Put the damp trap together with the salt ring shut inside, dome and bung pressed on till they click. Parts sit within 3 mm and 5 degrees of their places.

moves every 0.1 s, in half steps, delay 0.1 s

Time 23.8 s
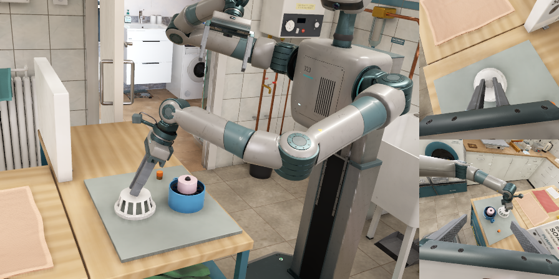C524 R514579578487573433401486504128e476569680 L456661512461592492480500598022e561609485

L506452501
L510432501
L522408506
L537398511500502500500
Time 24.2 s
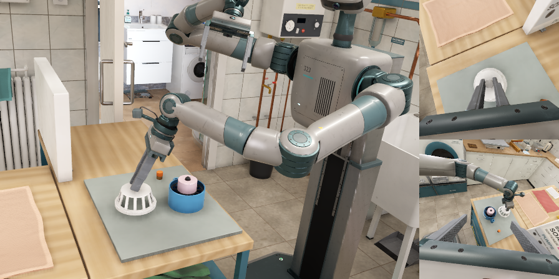C524 R514579578487573433401486504128e476569680 L457656512461592492480500598022e561606485

L559398519
L580410525
L602430531502504500500
L615450536
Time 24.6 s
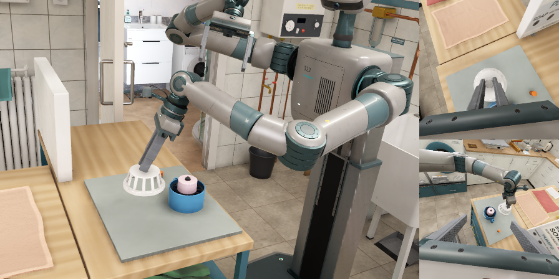C524 R514579578487573433401486504128e476569680 L466639516460591492481500598022e564599479

L619470537
L615484536500502498500
L600496531
L584502527
